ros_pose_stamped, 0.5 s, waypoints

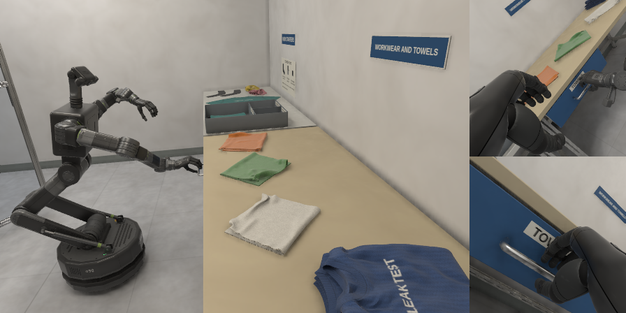R 695 -95 705, 74 -1 -67, 67 0 74, 25, tips 15 27 124, 21 67 125, 4 67 125, -12 67 122, -28 70 109. L 421 159 983, 34 -25 -91, -74 53 -42, 60, tips 15 -9 124, 21 -85 126, 4 -85 125, -13 -85 122, -28 -87 109. Base. Camera 745 -1820 1458, 9 92 -37, 99 -13 -6
right_pose: {position: {x: 0.6948, y: -0.0955, z: 0.7046}, orientation: {x: 0.649, y: 0.644, z: 0.284, w: 0.288}}
right_gripper: {position: 0.0249}
right_thumb: {thumb_x: 0.0151, thumb_y: 0.0270, thumb_z: 0.1243}
right_index: {index_x: 0.0213, index_y: 0.0669, index_z: 0.1250}
right_middle: {middle_x: 0.0040, middle_y: 0.0670, middle_z: 0.1252}
right_ring: {ring_x: -0.0123, ring_y: 0.0673, ring_z: 0.1216}
right_little: {little_x: -0.0280, little_y: 0.0697, little_z: 0.1092}
left_pose: {position: {x: 0.4208, y: 0.1592, z: 0.9830}, orientation: {x: -0.446, y: 0.869, z: -0.192, w: 0.098}}
left_gripper: {position: 0.0602}
left_thumb: {thumb_x: 0.0149, thumb_y: -0.0093, thumb_z: 0.1242}
left_index: {index_x: 0.0206, index_y: -0.0845, index_z: 0.1257}
left_middle: {middle_x: 0.0037, middle_y: -0.0845, middle_z: 0.1252}
left_ring: {ring_x: -0.0129, ring_y: -0.0851, ring_z: 0.1218}
left_little: {little_x: -0.0278, little_y: -0.0865, little_z: 0.1090}
base: {forward: 0.0000, left: 0.0000, turn_left: 0.000}

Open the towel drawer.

right_pose: {position: {x: 0.7026, y: -0.0957, z: 0.6977}, orientation: {x: 0.649, y: 0.644, z: 0.285, w: 0.287}}
right_gripper: {position: 0.0245}
right_thumb: {thumb_x: 0.0152, thumb_y: 0.0265, thumb_z: 0.1243}
right_index: {index_x: 0.0213, index_y: 0.0668, index_z: 0.1254}
right_middle: {middle_x: 0.0040, middle_y: 0.0668, middle_z: 0.1252}
right_ring: {ring_x: -0.0123, ring_y: 0.0669, ring_z: 0.1217}
right_little: {little_x: -0.0279, little_y: 0.0704, little_z: 0.1092}
left_pose: {position: {x: 0.4205, y: 0.1595, z: 0.9834}, orientation: {x: -0.444, y: 0.871, z: -0.188, w: 0.096}}
left_gripper: {position: 0.0595}
left_thumb: {thumb_x: 0.0150, thumb_y: -0.0093, thumb_z: 0.1242}
left_index: {index_x: 0.0206, index_y: -0.0847, index_z: 0.1257}
left_middle: {middle_x: 0.0038, middle_y: -0.0847, middle_z: 0.1252}
left_ring: {ring_x: -0.0129, ring_y: -0.0853, ring_z: 0.1218}
left_little: {little_x: -0.0274, little_y: -0.0864, little_z: 0.1090}
base: {forward: -0.0001, left: -0.0001, turn_left: 0.000}
